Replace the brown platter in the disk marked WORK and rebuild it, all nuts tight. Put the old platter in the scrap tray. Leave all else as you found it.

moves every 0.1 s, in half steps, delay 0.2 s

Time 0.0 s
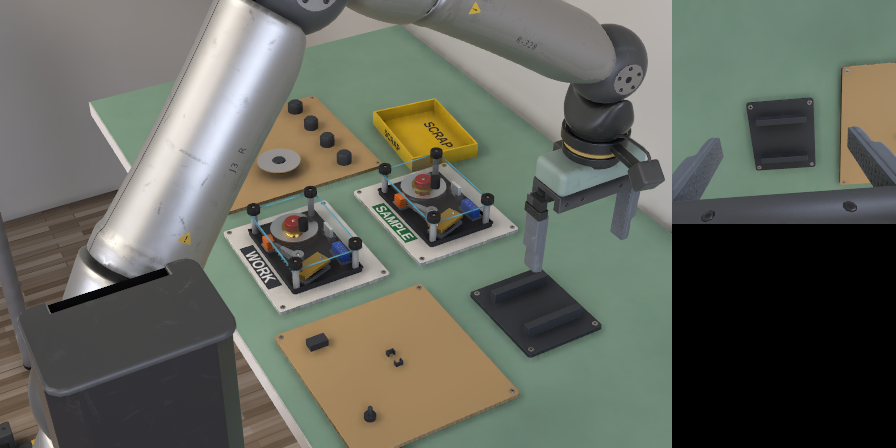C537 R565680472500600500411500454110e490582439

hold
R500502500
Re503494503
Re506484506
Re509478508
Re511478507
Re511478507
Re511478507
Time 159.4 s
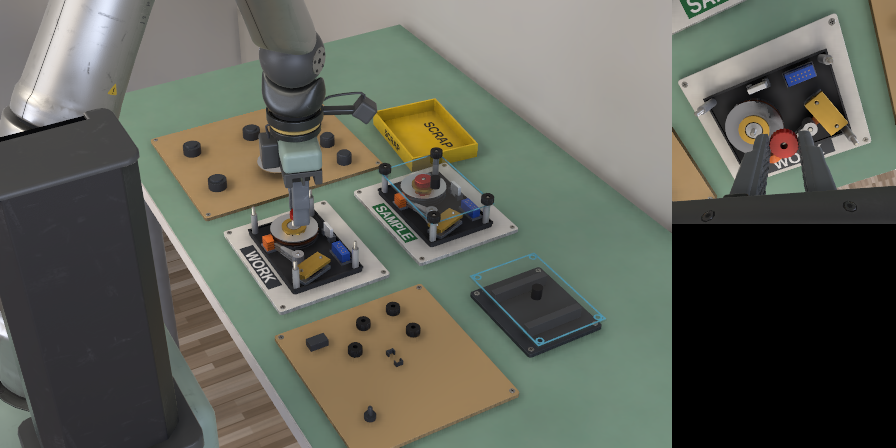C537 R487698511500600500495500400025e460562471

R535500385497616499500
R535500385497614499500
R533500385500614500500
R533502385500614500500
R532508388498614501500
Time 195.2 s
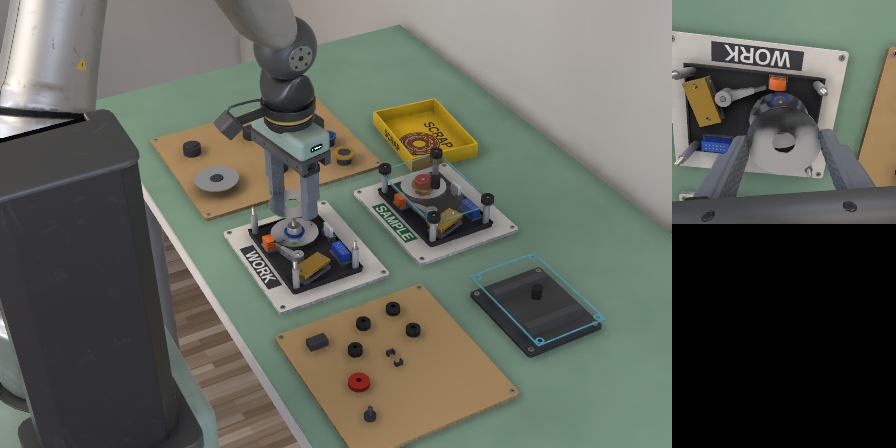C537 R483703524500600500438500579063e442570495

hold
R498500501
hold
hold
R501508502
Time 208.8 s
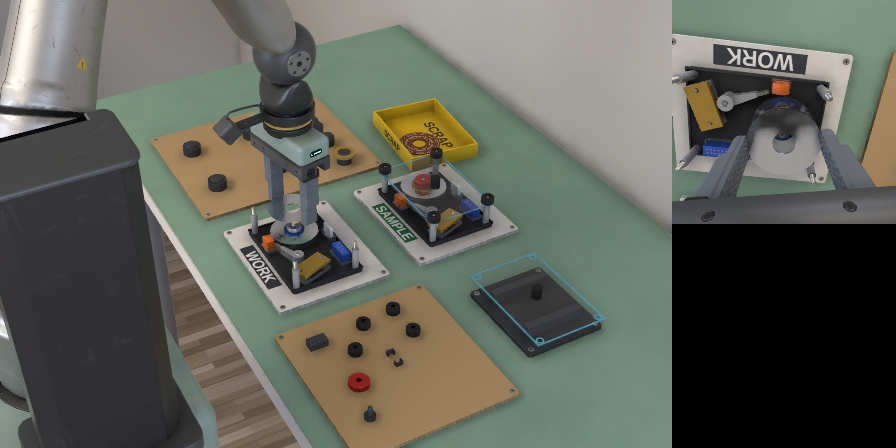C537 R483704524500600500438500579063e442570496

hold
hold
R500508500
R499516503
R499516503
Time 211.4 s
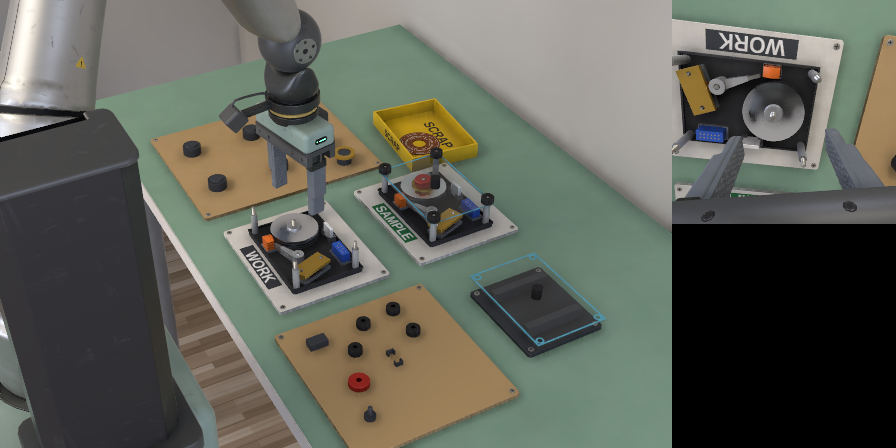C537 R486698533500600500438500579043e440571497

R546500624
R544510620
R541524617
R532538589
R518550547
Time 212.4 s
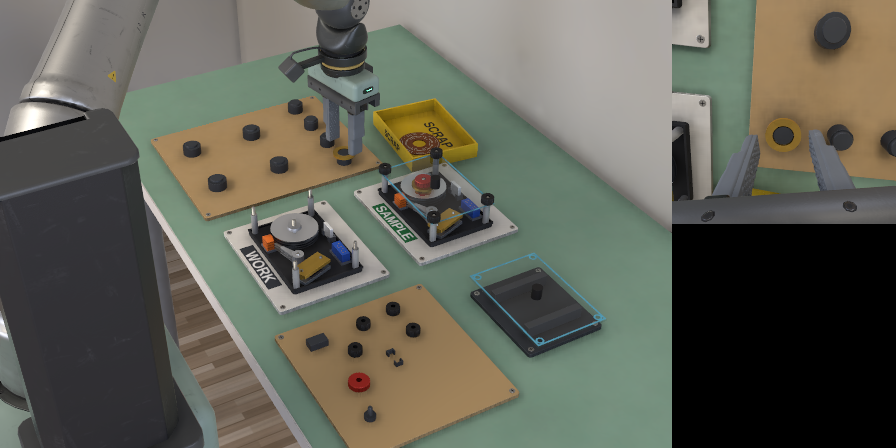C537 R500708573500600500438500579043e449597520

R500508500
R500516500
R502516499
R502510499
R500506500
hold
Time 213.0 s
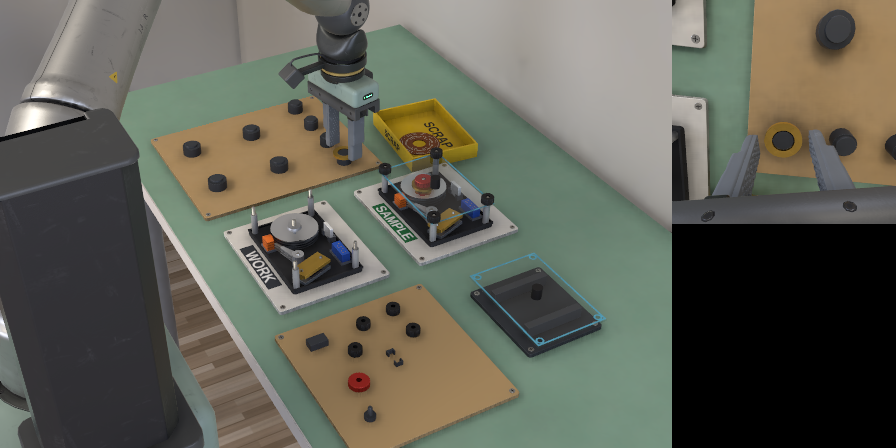C537 R500711573500600500438500579043e449599520

hold
hold
R500502500500500500485
hold
hold
hold
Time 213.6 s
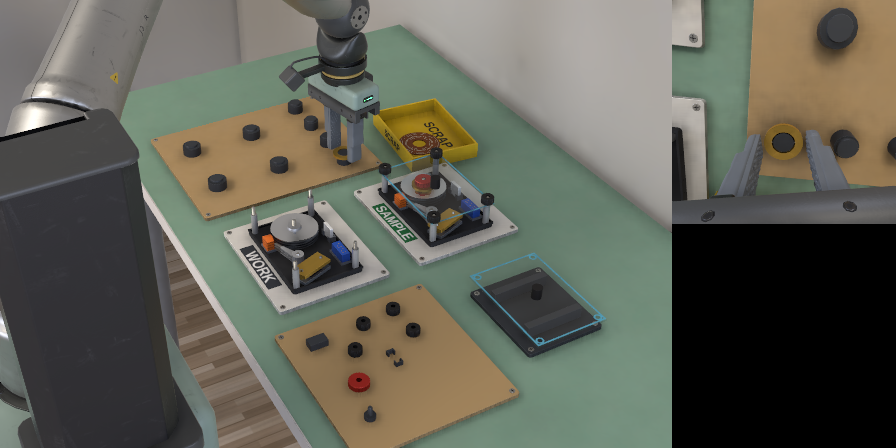C537 R500711573500600500438500579032e449599521

R499488498500500500495
R499468496
R493448479
R482440447
R470448415
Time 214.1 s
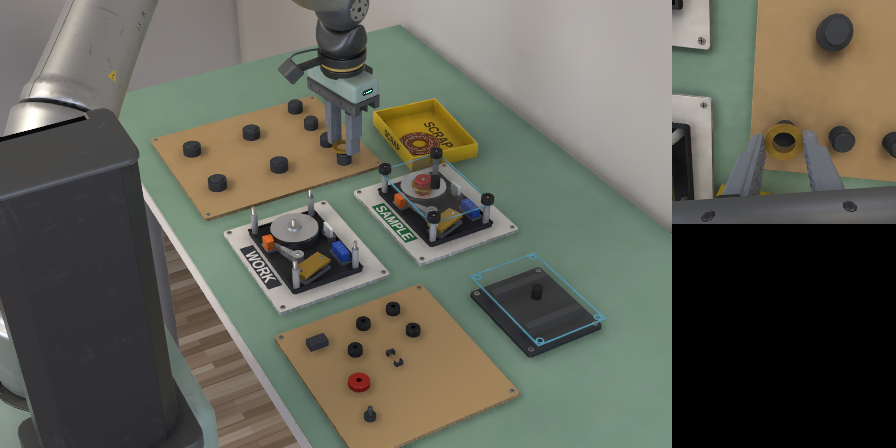C537 R500705571500600500438500579032e448594518

R460472393
R457492384
R457498379
R459504383
R461512389
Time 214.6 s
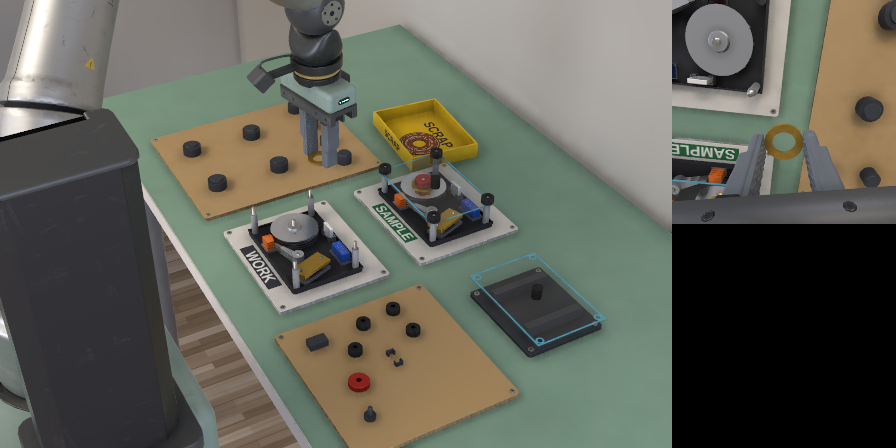C537 R489698542501600501438500579032e441574501

R470524415
R484534457
R496532489
R499516498
hold
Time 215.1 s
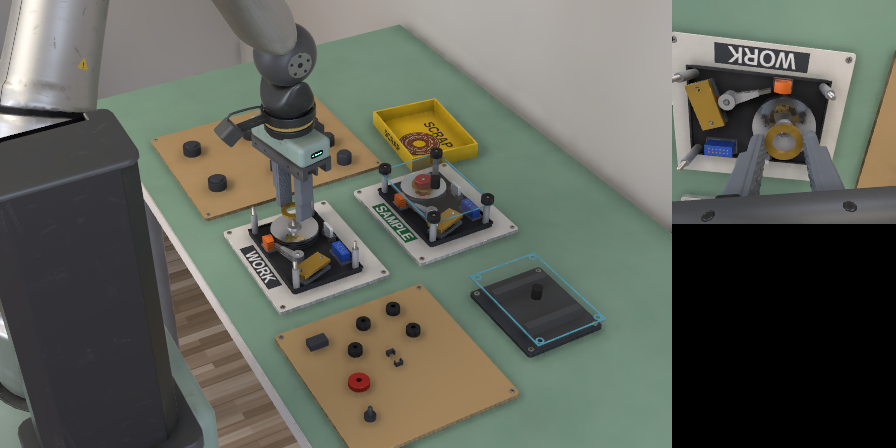C537 R483704524500600500438500579032e442570495

hold
hold
hold
R501508502
R499516503e503510514
R499516503e503510514
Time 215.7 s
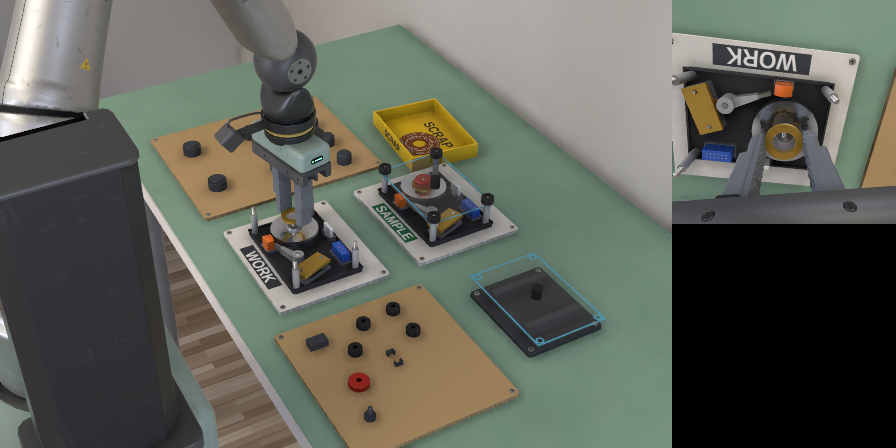C537 R483705524500600500438500579032e443570496

R498512501e505508509
R500508500501500502500e506506504
R500506500
R502506499
hold
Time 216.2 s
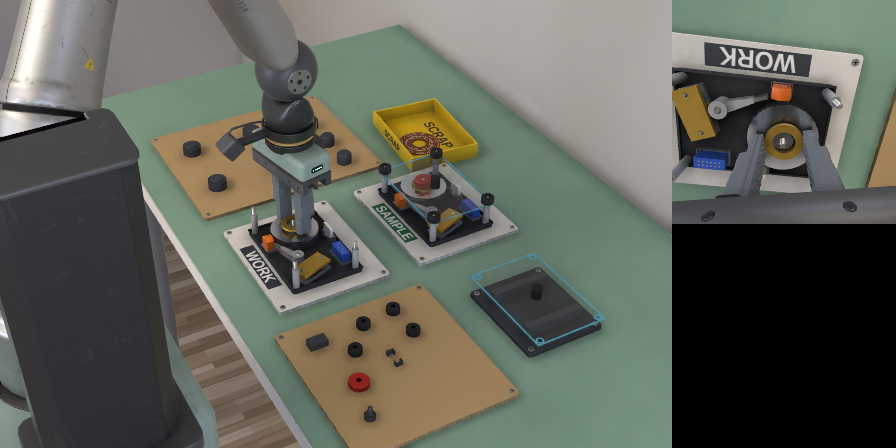C537 R483708525500600500438500579032e444572498

R500502500
hold
hold
R501502502500500500510
hold
R500500500
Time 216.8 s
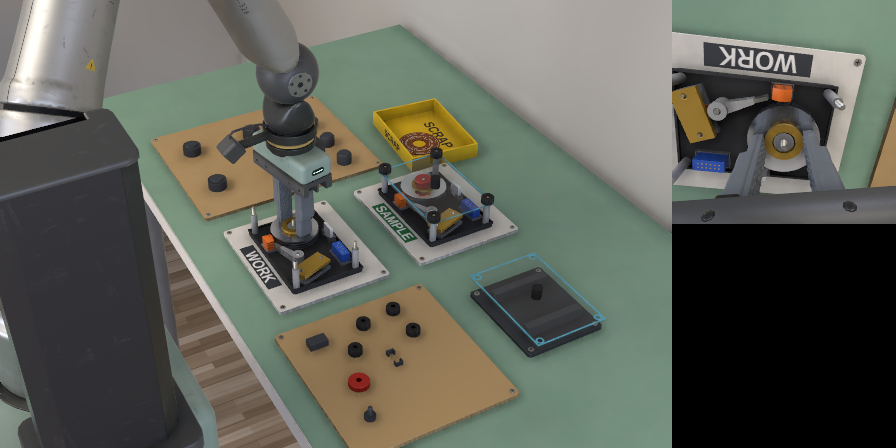C537 R483709525500600500438500579043e444573499

hold
R500488500500506500500
R500468500500516500500
R504454486500528500500
R510450461500538500500
R520462432500544500492
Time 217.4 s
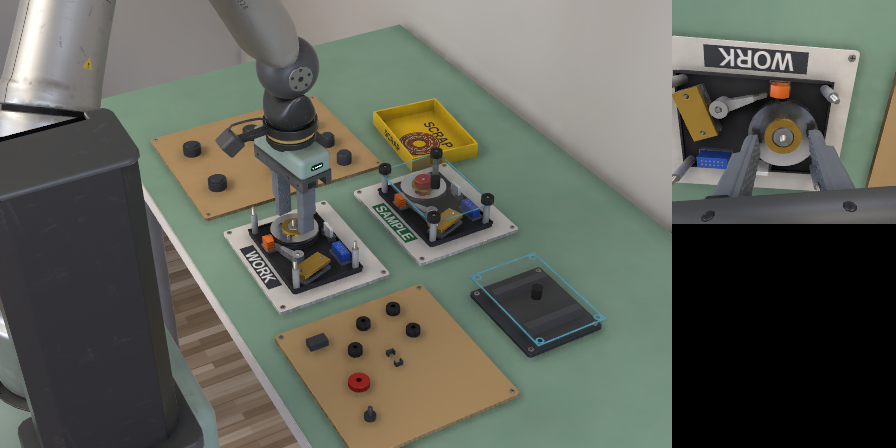C537 R483705524500600500445500584042e441570495

R528480406500550500500
R533496390498554501500
R535500385498556501500
R535500385500558500500
R533500385499558498500
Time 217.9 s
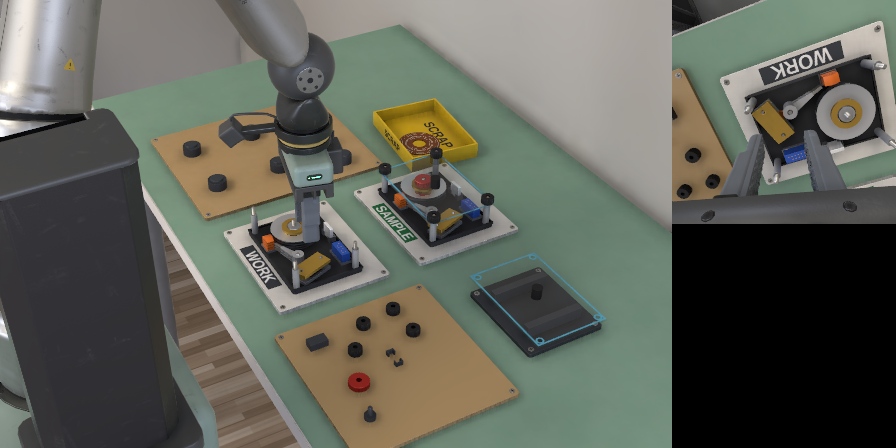C537 R490698501500600500488500599034e443563484

R533500385497558499500
R534500387498556501500
R533512390500552500500
R531530397500546500500
R523544423498540501500
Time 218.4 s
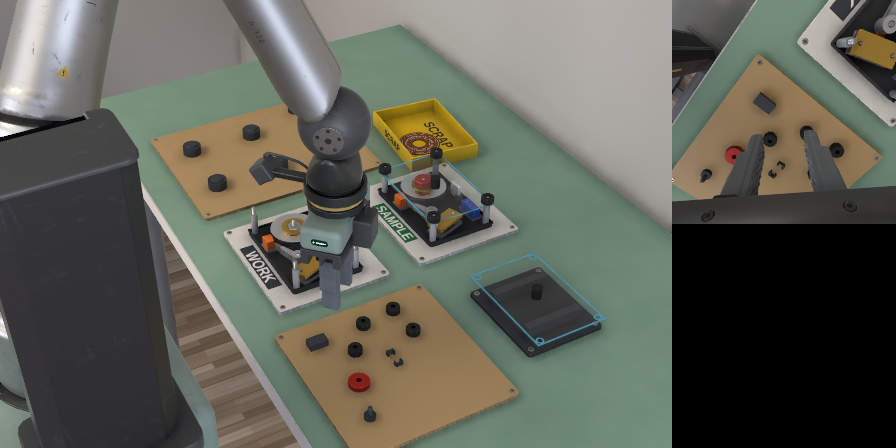C537 R499698470500600501542500591034e454563476

R511550458498532501500
R504538486499520498500
R501516497499508498500
R498504501500502500500
hold
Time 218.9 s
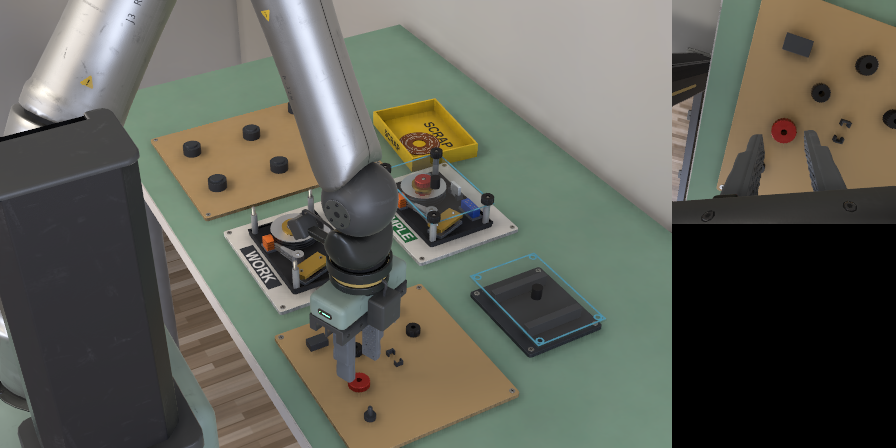C537 R503709456500600500567500574034e469569476

hold
R500510500
R501522502
R503526501
R500522500
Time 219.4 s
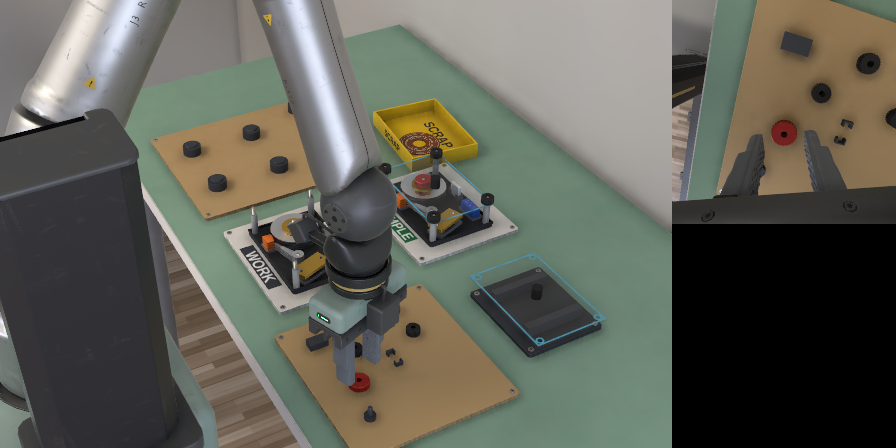C537 R503710456500600500567500574034e471570476

R500514500
R500506500
hold
hold
R500500500500500500482
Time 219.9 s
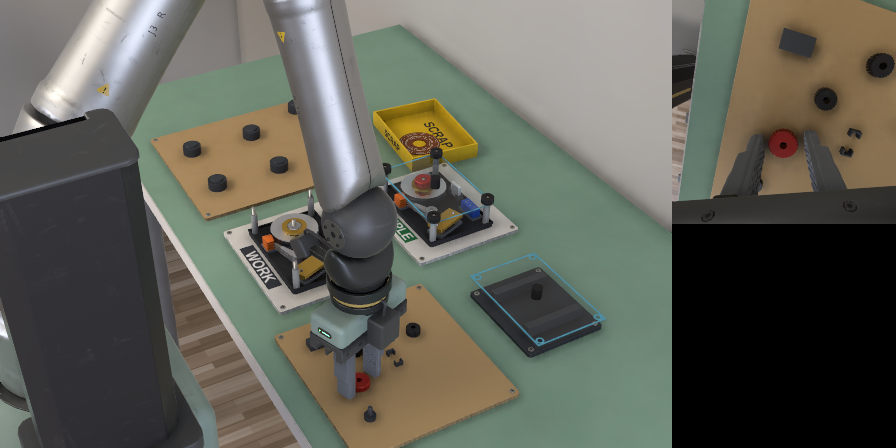C537 R503714456500600500567500574034e475572475

hold
hold
hold
R500498500500492500492
R500486500500452500500
R501472502500410500500
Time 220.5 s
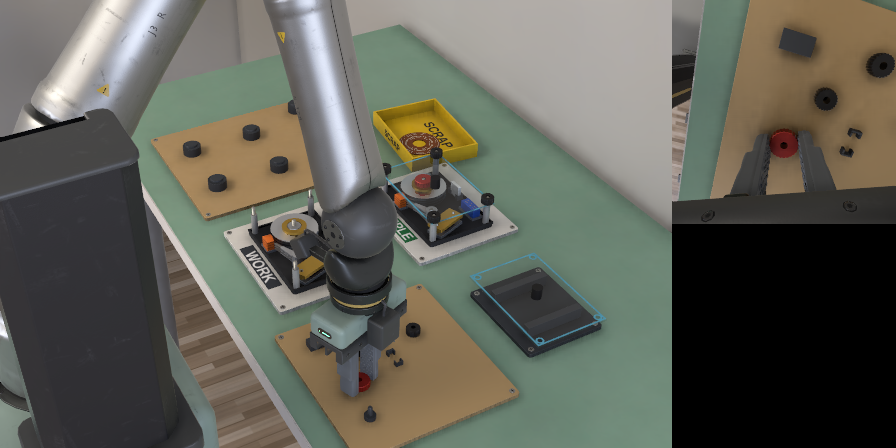C537 R503714456500600500566500575024e475572475

R497456509500392500500
R494444521500388500500
R487444542500388500500
R479454564500388500500
R474470580498388501500
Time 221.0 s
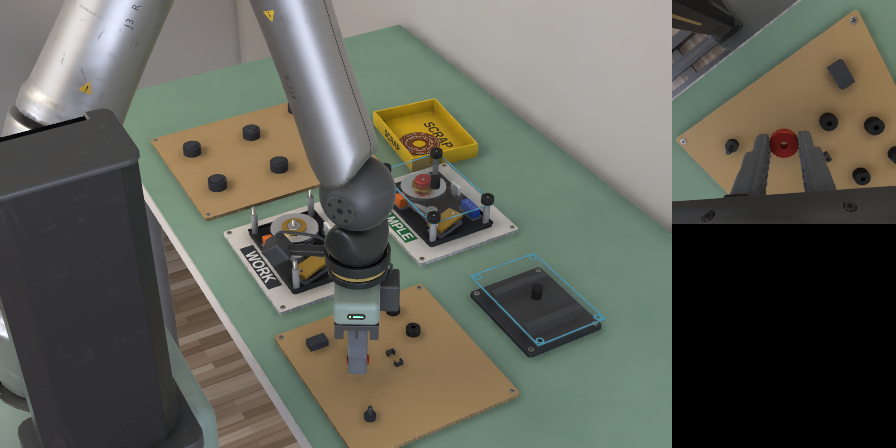C537 R502704459500600500484500599024e462562468

R475486584500390500500
R475496589501390502500
R475498589501390502500
R473500589500388500500
R473500589502388499500
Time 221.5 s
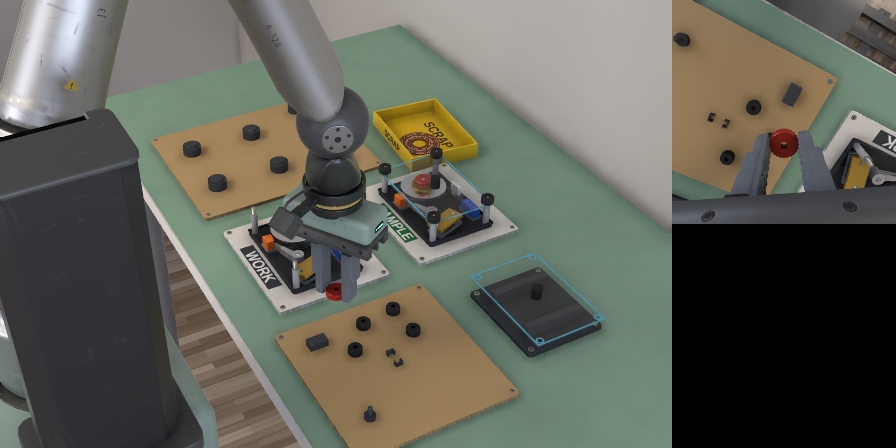C537 R496698482500600500406500533024e454560469

R475500589501388502500
R475500589501388502500
R475500589502390499500
R474502587502390499500
R477510582501388502500e515518533
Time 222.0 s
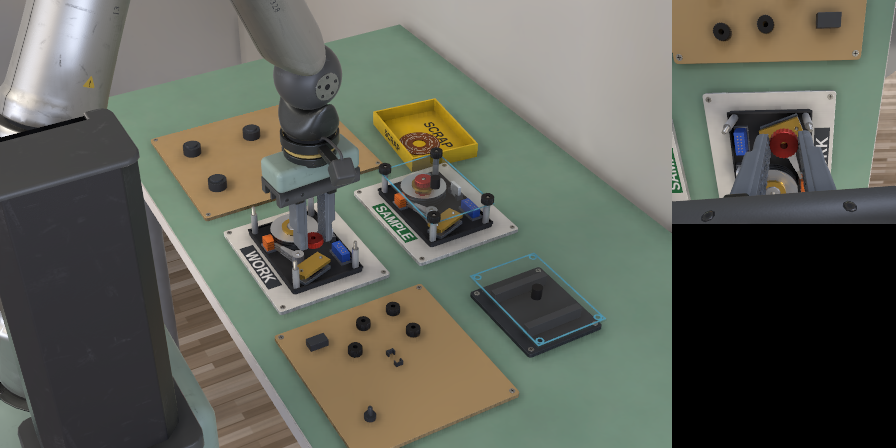C537 R488698506500600499426499432024e455562475

R479520570501388502500e522524535
R486528547500388500500e533524523
R494530521502398499500e539520508
R497520505503436501500e526512502
Re508504499
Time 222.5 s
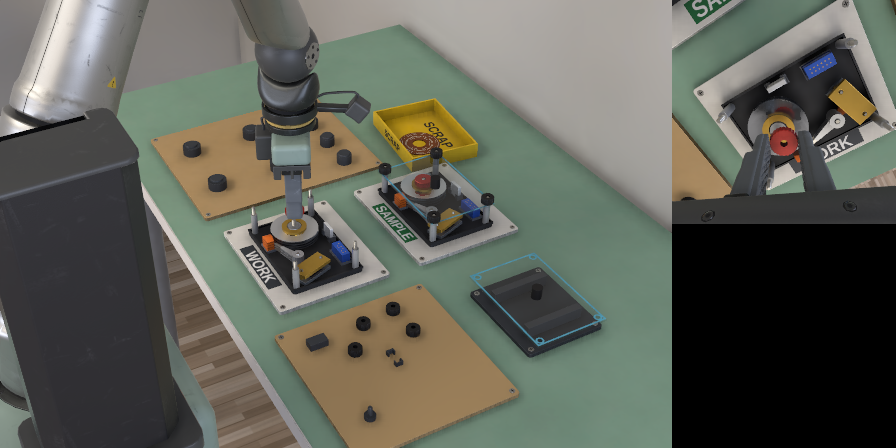C537 R483703524500600499523499403024e462568482

R500500500500498500500
hold
hold
R500502500
R500506500
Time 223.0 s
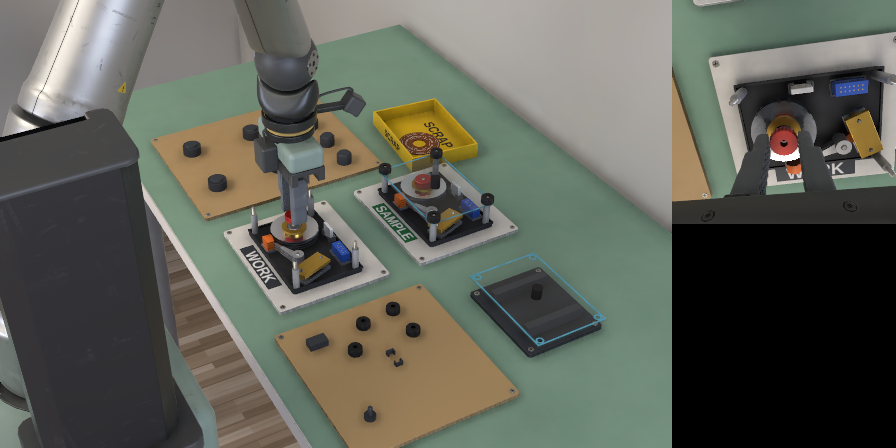C537 R483704524500600500541500409024e463569482

R500508500
R500506500
R500506500
R500506500
R500506500
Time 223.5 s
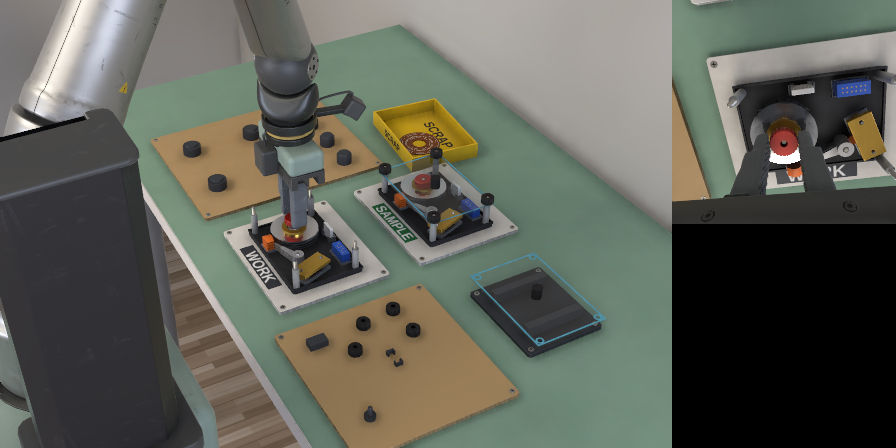C537 R483706524500600500541500409024e463569483

R500508500
R500510500
hold
hold
R500500500
R500492500
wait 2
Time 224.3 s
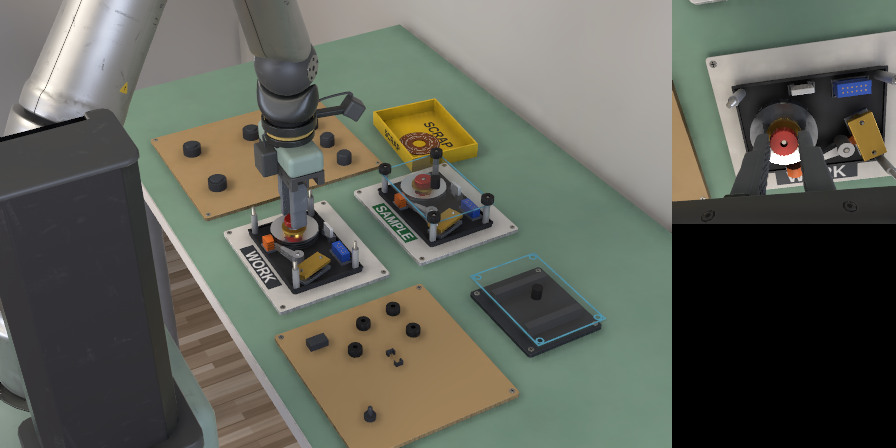C537 R483706524500600500541500409024e463569483

R500494500
R499500498
R500508500
R500508500
R500506500
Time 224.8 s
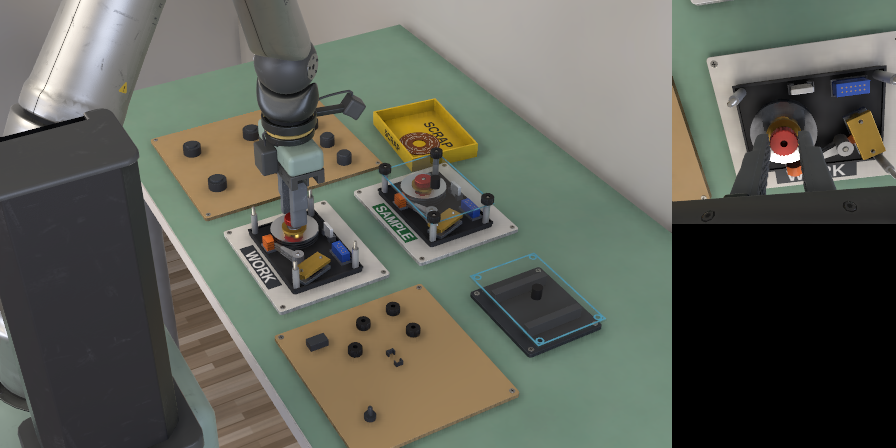C537 R483706524500600500541500409024e463569483

R500508500
hold
R500510500
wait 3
R500508500
R500506500
R502504499
hold
R499504498
R497504499
hold
R498504501
hold
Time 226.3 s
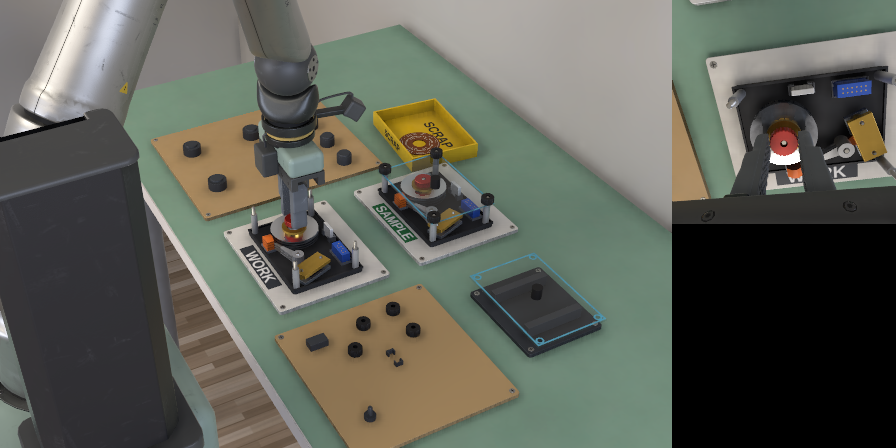C537 R483706524500600500541500409024e463569483

R499506503
R501504502
R503504503
hold
R503504501
R504504501
R506504498
hold
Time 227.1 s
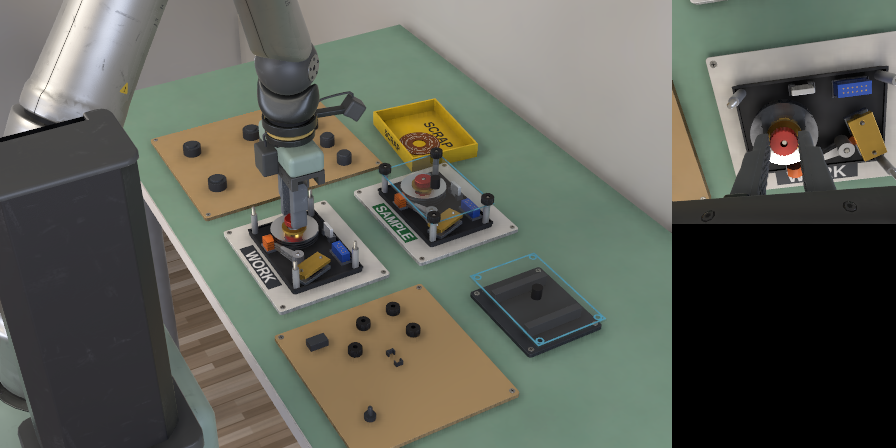C537 R483706524500600500541500409024e464570483

R504504499
R503504497
R503504495
hold
R500504494
R498504494
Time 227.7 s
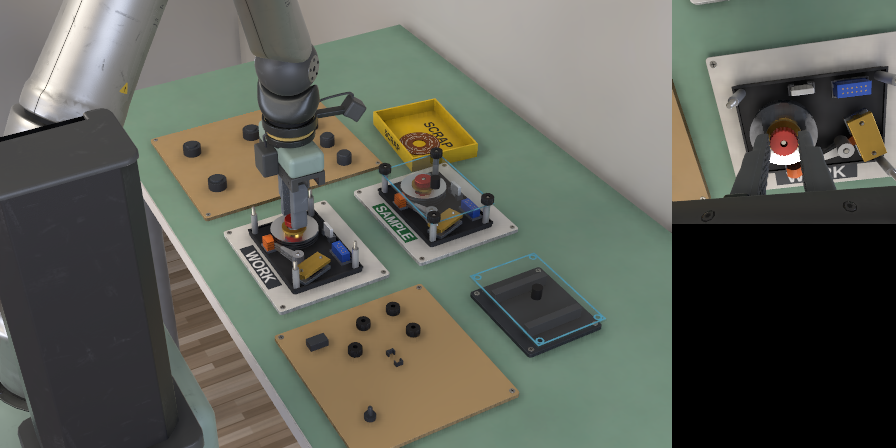C537 R483706524500600500541500409024e464569482

R497504497
hold
R497506497
R495506497
R494506502
hold
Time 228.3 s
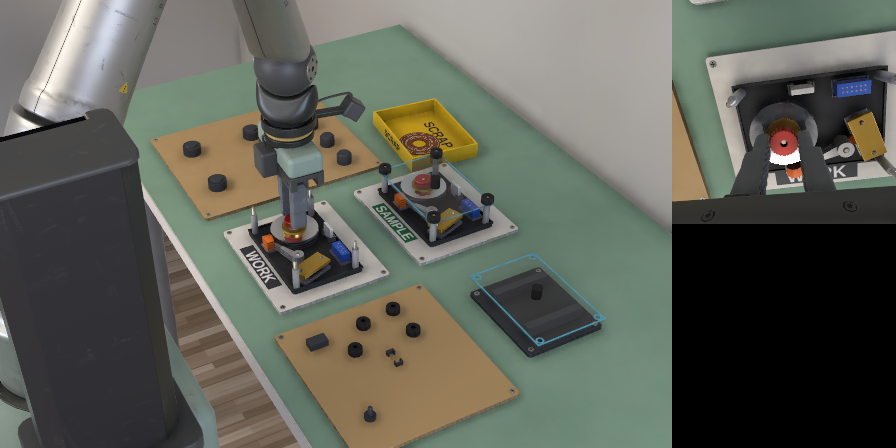C537 R483706524500600500541500409024e463569483

R496504501
R496504506
hold
R498506507
R500504506
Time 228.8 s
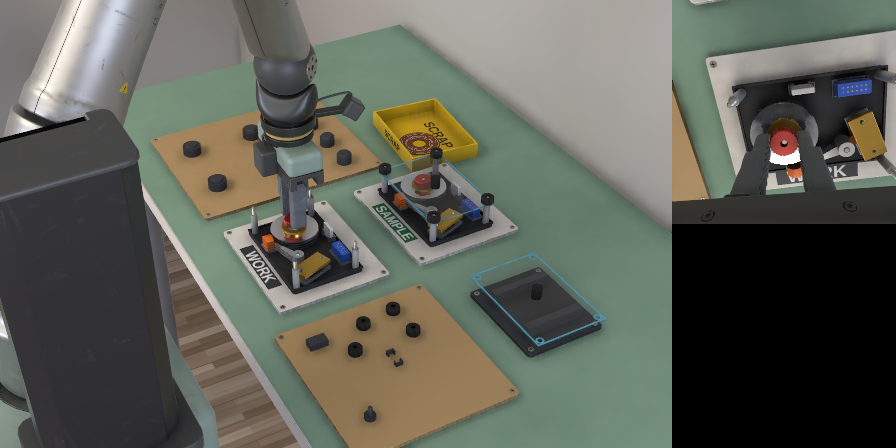C537 R483706524500600499541499409024e463569483

R501504504
R503504501
R502504499
R501504497
hold
